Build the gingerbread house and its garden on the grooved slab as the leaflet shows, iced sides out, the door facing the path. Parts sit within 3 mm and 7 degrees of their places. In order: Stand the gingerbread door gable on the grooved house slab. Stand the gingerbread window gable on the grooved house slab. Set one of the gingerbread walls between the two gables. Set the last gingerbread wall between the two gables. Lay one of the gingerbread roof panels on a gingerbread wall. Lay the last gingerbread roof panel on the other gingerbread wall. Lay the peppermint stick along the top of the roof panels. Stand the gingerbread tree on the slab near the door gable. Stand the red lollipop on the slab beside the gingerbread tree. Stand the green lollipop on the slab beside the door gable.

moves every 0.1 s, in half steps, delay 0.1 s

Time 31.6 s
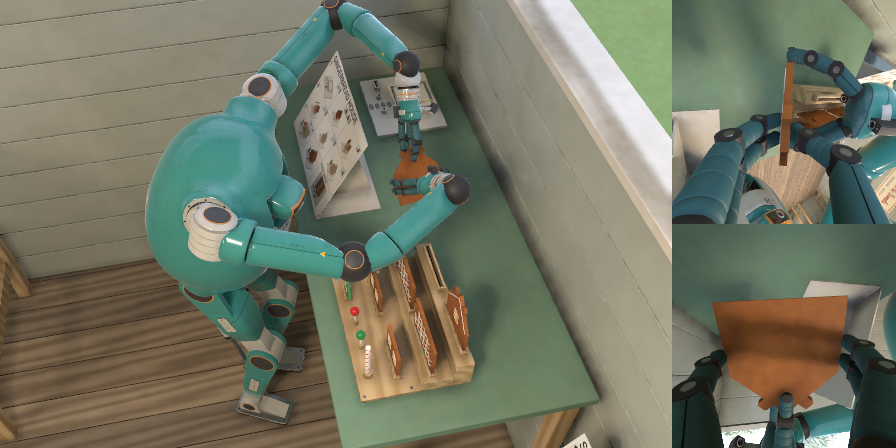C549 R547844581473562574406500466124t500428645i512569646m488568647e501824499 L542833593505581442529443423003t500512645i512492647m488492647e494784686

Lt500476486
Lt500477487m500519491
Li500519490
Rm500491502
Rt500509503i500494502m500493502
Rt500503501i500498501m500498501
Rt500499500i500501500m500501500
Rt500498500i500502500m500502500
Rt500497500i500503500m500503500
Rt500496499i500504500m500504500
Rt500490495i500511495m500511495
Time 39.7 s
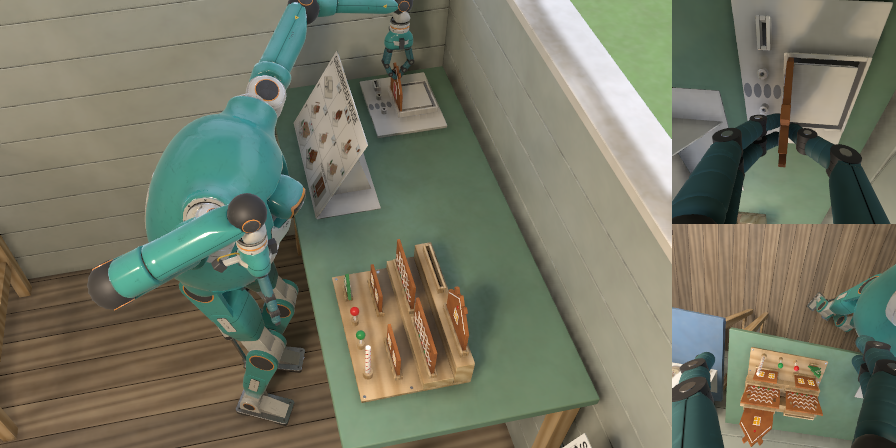C549 R453798463500600499458501591126t500416640i512583641m488583641e387771449 L541856709496598483598507517002t500511645i512492646m488492646e471789701

Lt500502500i500499500m500499500
L500496500t500502500i500497500m500497500
L501480502t500502499i500496499m500496499
L502464506t500507500i500490500m500491500
L500458507t500512500i500487500m500488500
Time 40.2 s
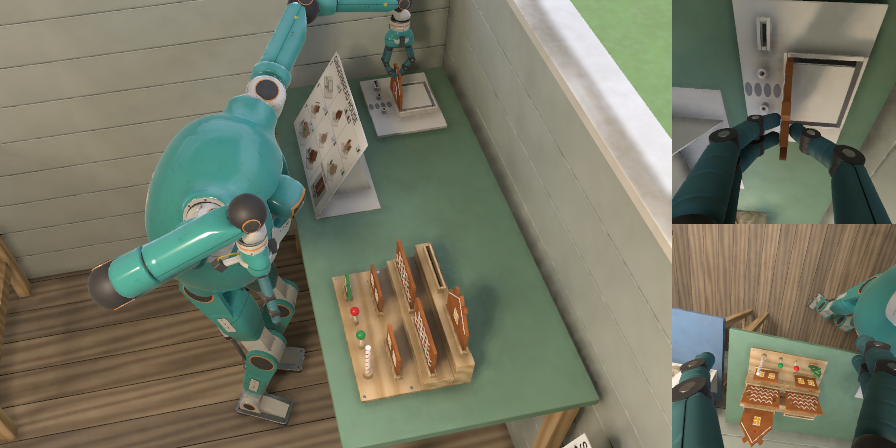C549 R453798463500600499458501591126t500416640i512583641m488583641e387771449 L541852710497599483598506517011t500516645i512487646m488487646e471788701

L497458507t500509500
L479452502t500505500i500494500
L462450497m500497500
L455456494
L460466491
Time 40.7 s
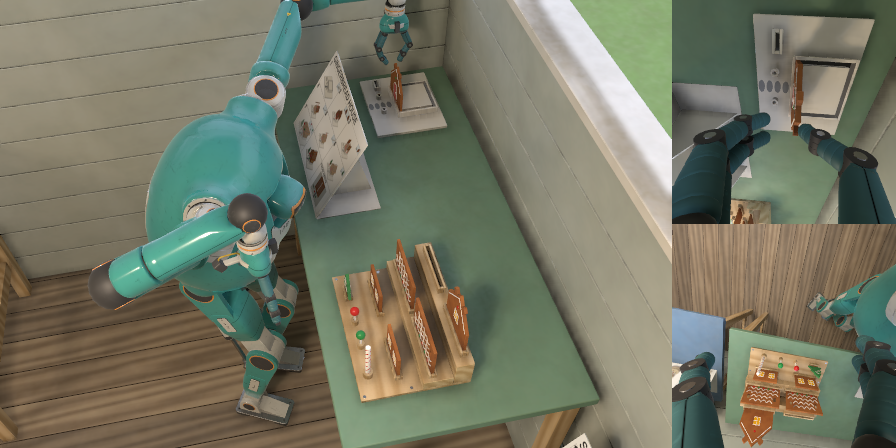C549 R453798463500600499458501591126t500416640i512583641m488583641e387771449 L534840710497599483598506517030t500524645i512477647m488477647e464785702

L477482494
hold
hold
hold
hold
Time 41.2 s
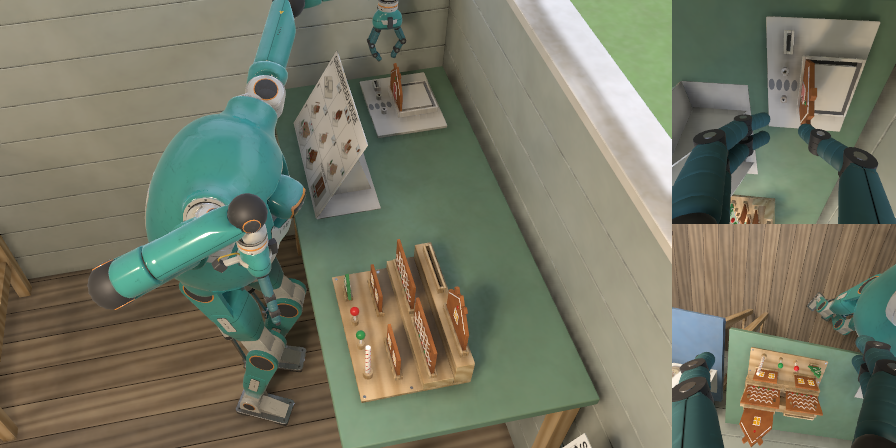C549 R453798463500600499458501591126t500416640i512583641m488583641e387771449 L531837710496599483598506517031t500524645i512477647m488477647e461784702

hold
B501498496
B505493483
B510487466
L501498494501500502500 B514480451
B517476440
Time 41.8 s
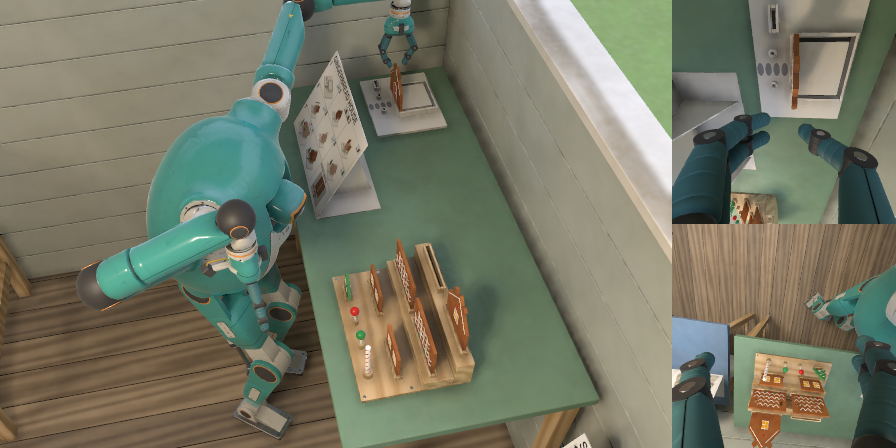C549 R445798456500600499467501594126t500416640i512583641m488583641e378771447 L546838693495598483599507508031t500524645i512477647m488477647e475784692

B518474435
L500500500 B518474437
B516477445
B512483457
B507489472
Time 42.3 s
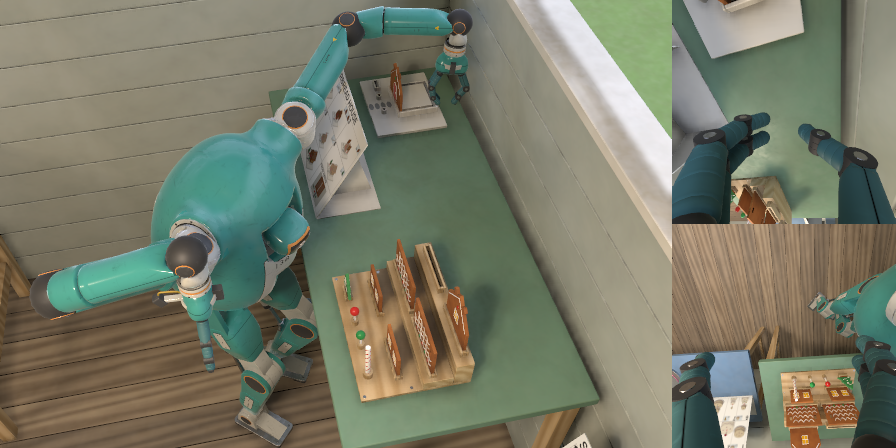C549 R425798437500600500488500599126t500416640i512583641m488583641e358771445 L576837648491599486599507486031t500524645i512477647m488477647e506784663

R497498507500500500500
hold
hold
hold
hold
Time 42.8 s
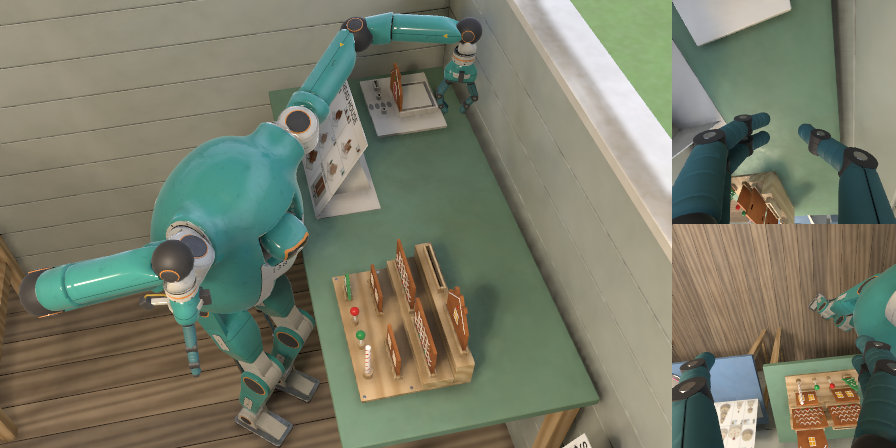C549 R423798438500600499490501599126t500416640i512583641m488583641e356771445 L577838645491599486599507484031t500524645i512477647m488477647e508784660

hold
hold
hold
hold
hold
L497498478500498500500
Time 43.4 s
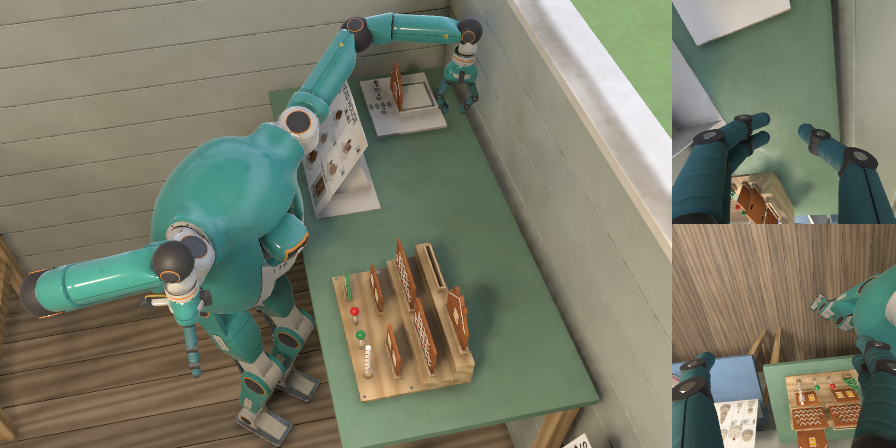C549 R423798437500600500490500599126t500416640i512583641m488583641e356771445 L577837645491599486599507484031t500524645i512477647m488477647e508784660

L493496451
L491494426500496500500
L490492407499494498500
L489492396499492498500
L487492393500492500500
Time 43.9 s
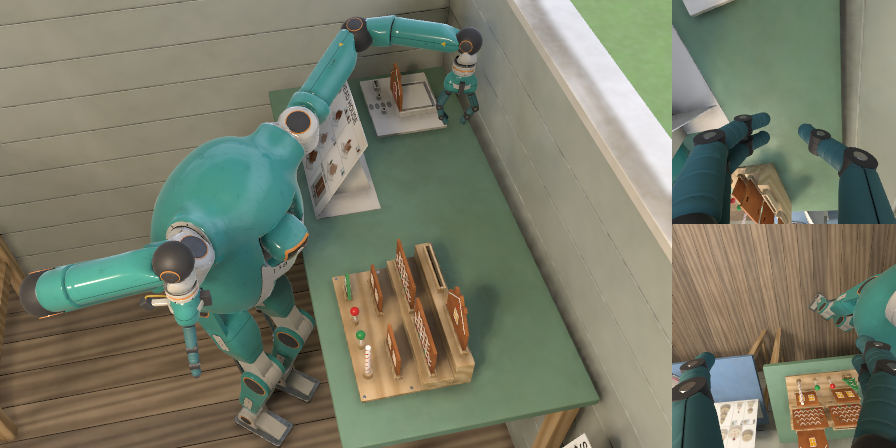C549 R423798437500600500490500599126t500416640i512583641m488583641e356771445 L575836627492599485599506488031t500524645i512477647m488477647e509784659

L487492393500494500500
L487492393499494498500
L487492393499492498500
L487490393500492500500
L487490393500492500500
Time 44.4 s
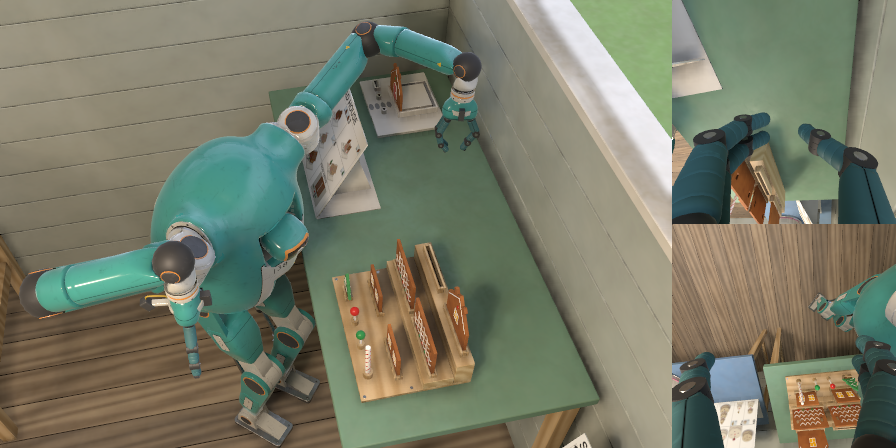C549 R423798437500600500490500599126t500416640i512583641m488583641e356771445 L571834597495599486600505495031t500524645i512477647m488477647e519786653

L487492393499494498500e547502456
L487492393499494498500e547496448
L487490393499492498500e550498442
L487492393500492500500
L486492391499494498500
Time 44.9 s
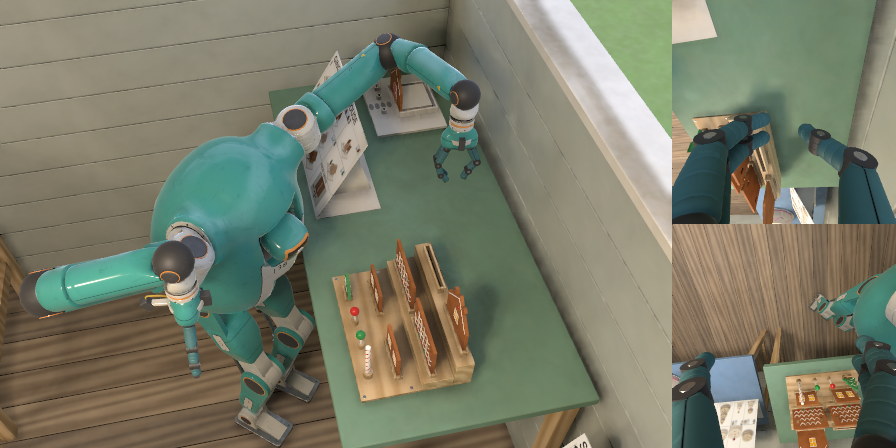C549 R423798437500600500490500599126t500416640i512583641m488583641e356771445 L567832567497599486600503502031t500524645i512477647m488477647e533786637

L487492393499494498500
L487492393499492498500
L487490393499492498500
L487490393499492498500
L487492393499494498500
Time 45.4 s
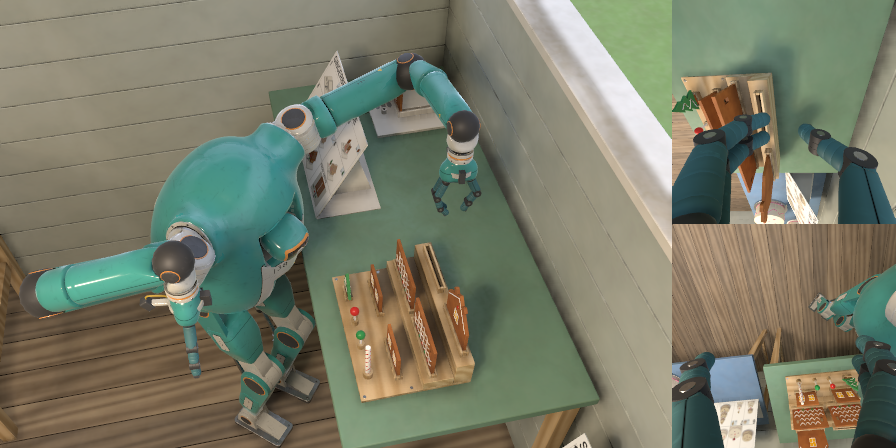C549 R423798437500600499490501599126t500416640i512583641m488583641e356771445 L564829538499599485600502509031t500524645i512477647m488477647e544786614

L487492393499494498500e515488402
L489490391499492498500
L490490393499492498500
L491492392499492498500
L494492392499494498500
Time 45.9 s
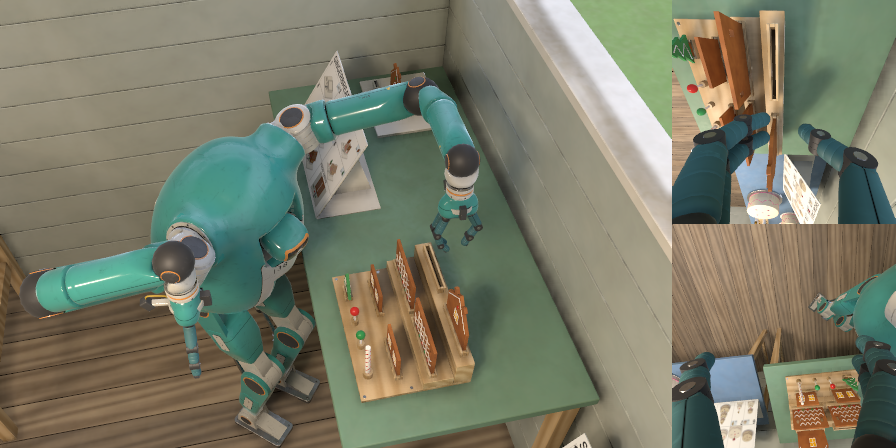C549 R423798437500600499490501599126t500416640i512583641m488583641e356771445 L560827508501599485599501516031t500524645i512477647m488477647e545783585

L499494396499496498500
L504498403
L506502421
L508502444
L507500471
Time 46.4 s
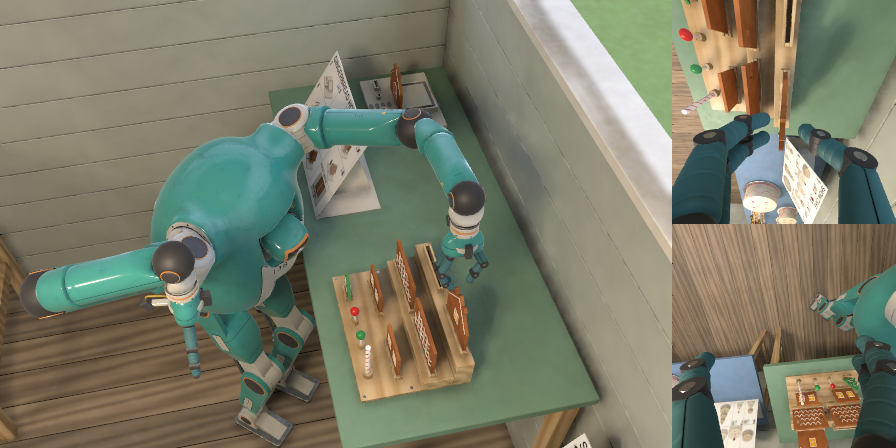C549 R423798437500600499490500599126t500416640i512583641m488583641e356771445 L560826482501599486598501519031t500524645i512477647m488477647e538784560

L503500491
hold
hold
hold
hold
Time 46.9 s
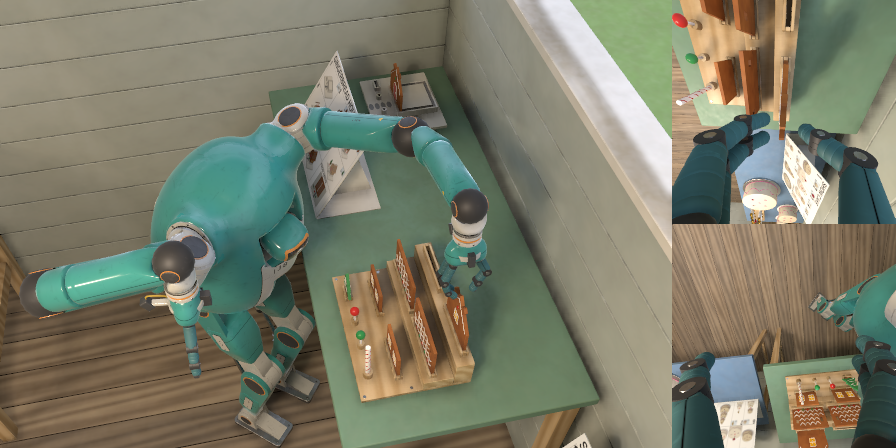C549 R423798437500600500490500599126t500416640i512583641m488583641e356771445 L561826480502599485598501519031t500524645i512477647m488477647e537784558

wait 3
L497514499t500496500i500505500m500505500
L498528497
L499536496502500499500t500496500i500505500m500505500
L501536494t500496500i500505500m500505500
L501536494t500496500i500505500m500505500
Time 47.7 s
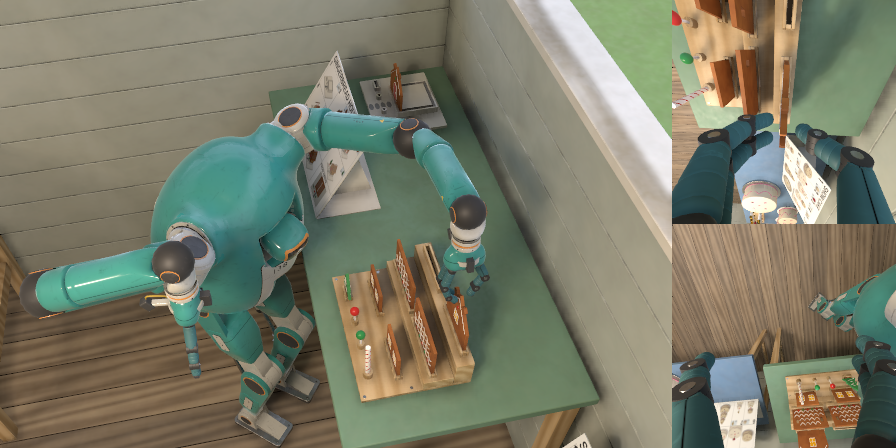C549 R423798437500600500490500599126t500416640i512583641m488583641e356771445 L561832479503599485598500519022t500520645i512482647m488481647e538787558

L501532497t500496500i500505500m500505500
L501518497t500496500i500505500m500505500
Lt500496500i500505500m500505500
L500500500t500496500i500505500m500505500
Lt500496500i500505500m500505500
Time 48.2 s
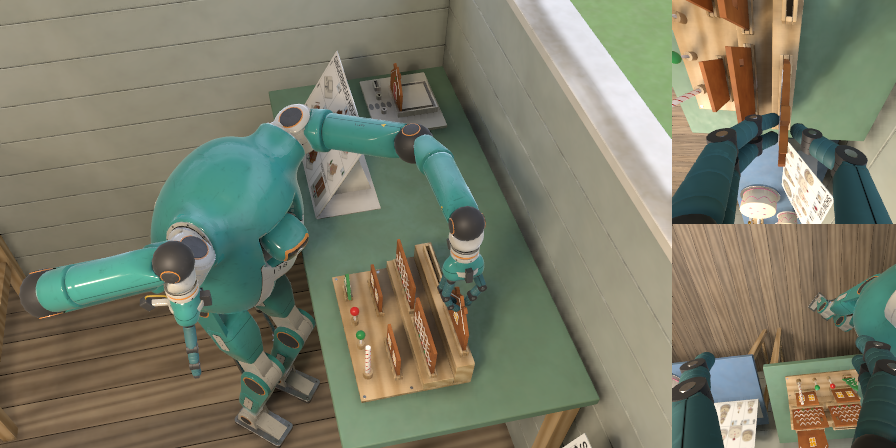C549 R423798437500600500490500599126t500416640i512583641m488583641e356771445 L561838479503599485598500519009t500515645i512489647m488488647e539789558

Lt500496501i500506500m500505500
Lt500499500i500501500m500501500
Lt500491495i500507496m500507496
L500500500t500481489i500514492m500514492
L500486500t500476486i500519490m500519490
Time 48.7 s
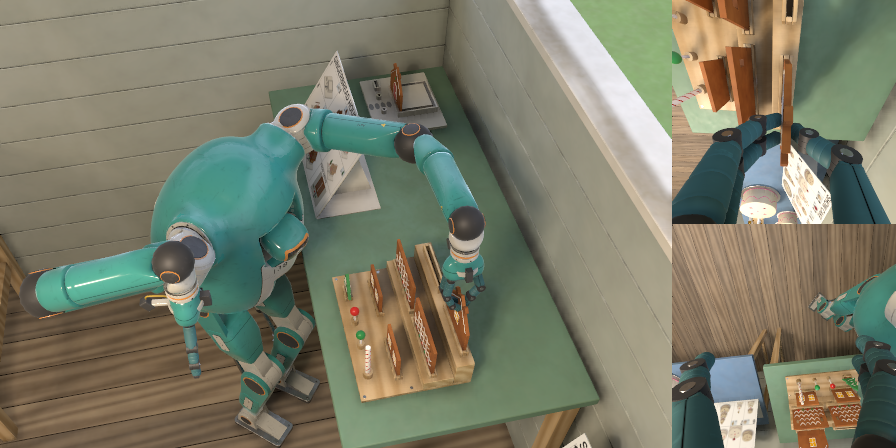C549 R423798437500600500490500599126t500416640i512583641m488583641e356771445 L561838479503599485598500519003t500512645i512492646m488492646e539789558

L500468500
L499456498t500478488
L497452499
L500452500
L500460500
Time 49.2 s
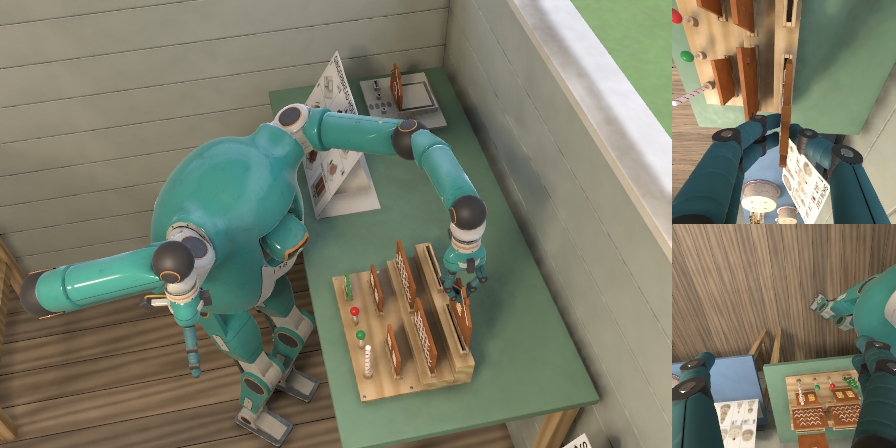C549 R423798437500600500490500599126t500416640i512583641m488583641e356771445 L561827479503599485598500519002t500511644i512492646m488492646e536784557

L499476498
hold
hold
hold
B499501501
B496506503
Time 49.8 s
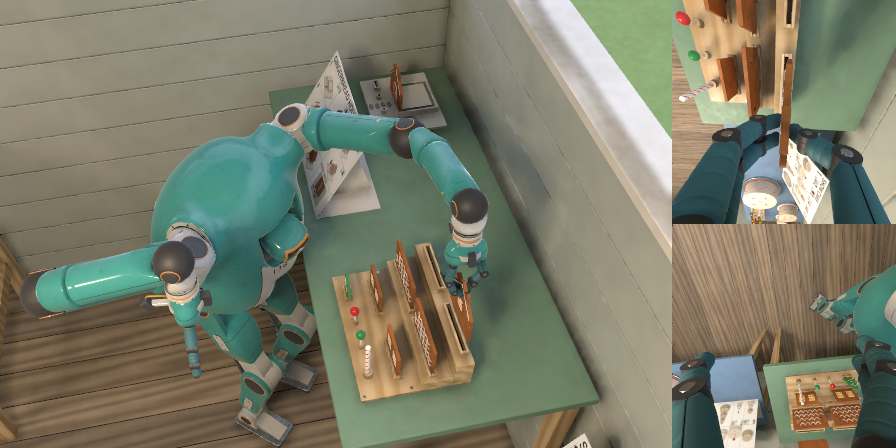C549 R423798437500600500490500599126t500416640i512583641m488583641e356771445 L561824479503599486598500519002t500511644i512492646m488492646e535783556

L499498503 B493512507
B489517510
B486522513
B483527516
B480531518
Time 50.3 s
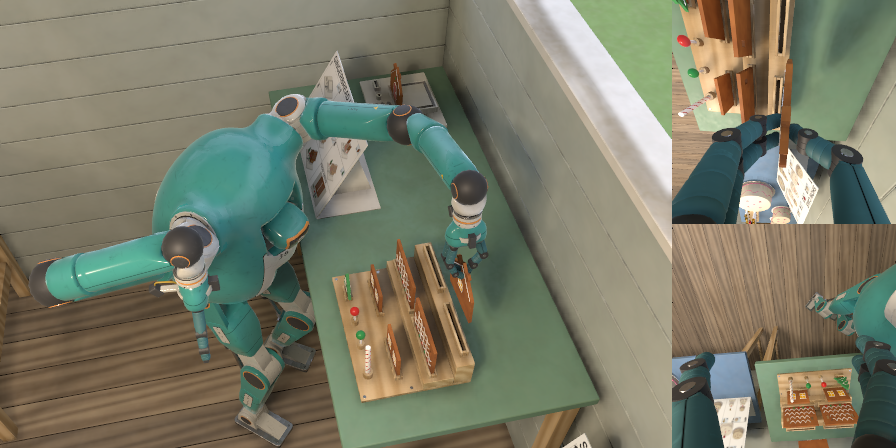C549 R427798449500600500486500599126t500416640i512583641m488583641e360771454 L563824496503599486597500523002t500511644i512492646m488492646e534783573

B479533520
B478534521
B478534521
B478534520
B479532519
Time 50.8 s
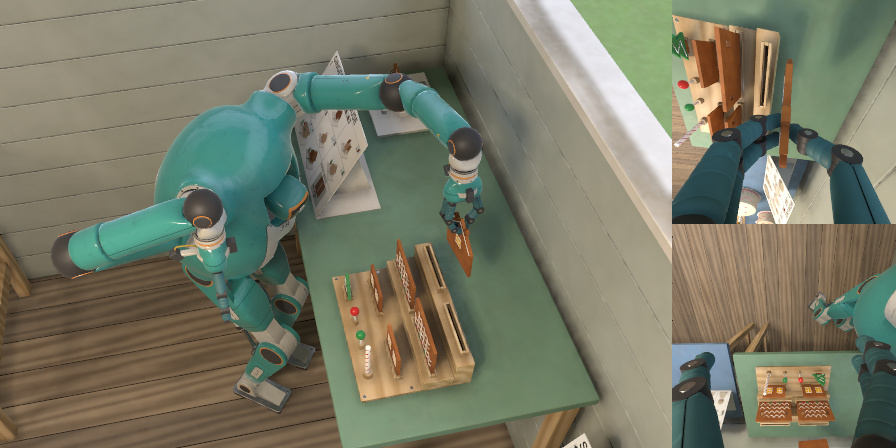C549 R433798471500600500478500598126t500416640i512583641m488583641e366771471 L565824529504599486595500530002t500511644i512492646m488492646e531783603

B481529517
B484525515
B487521513
B490516510
B493510506
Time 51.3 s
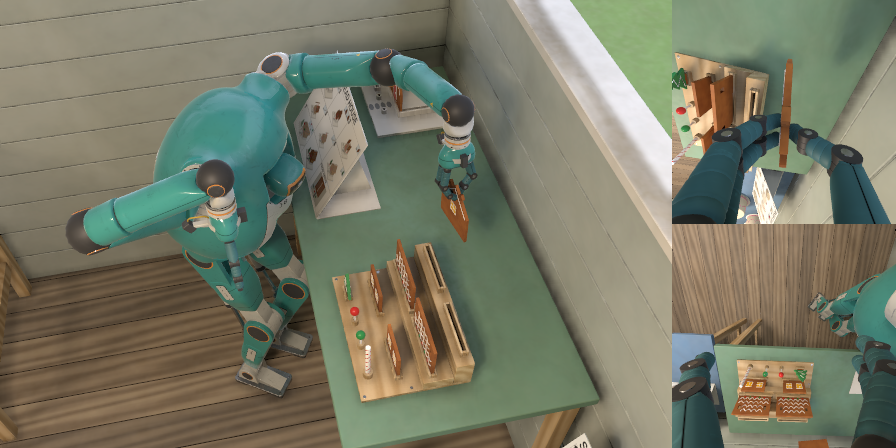C549 R436798488500600499473501596126t500416640i512583641m488583641e369771483 L565824553505599486593500535002t500511644i512492646m488492646e527783624

hold
hold
hold
hold
hold
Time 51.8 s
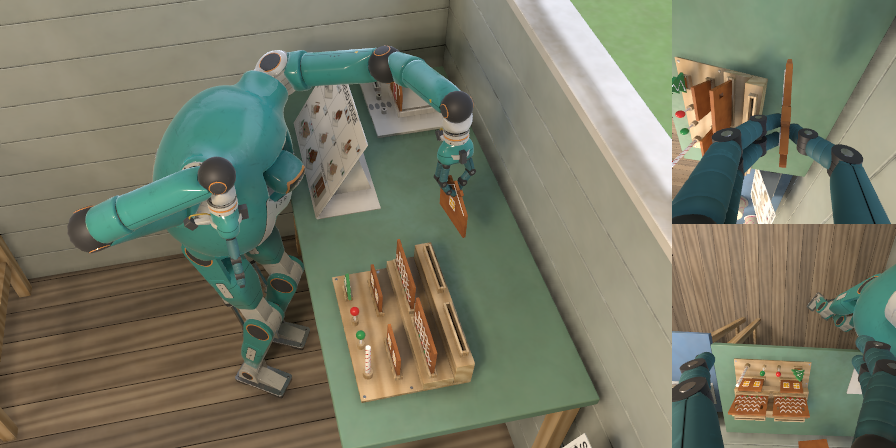C549 R437798488500600500472500596126t500416640i512583641m488583641e369771484 L565824553505599486593500536002t500511644i512492646m488492646e526783625

hold
hold
hold
hold
hold
